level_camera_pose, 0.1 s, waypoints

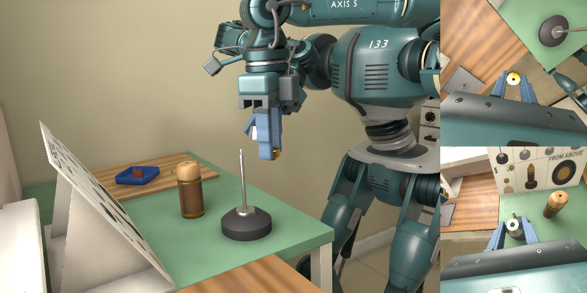R 62 182 767, -60 68 -43, -58 0 82, 34. L 66 162 561, 0 100 1, 49 0 87, 26. Base. Camera 1247, -2 26 96, 100 9 0
R515545442440568457442500582034 L516541390500600501549500587026 B500500500

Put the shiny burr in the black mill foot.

R511545439440568457442500582020 L517541390500600501550499586012
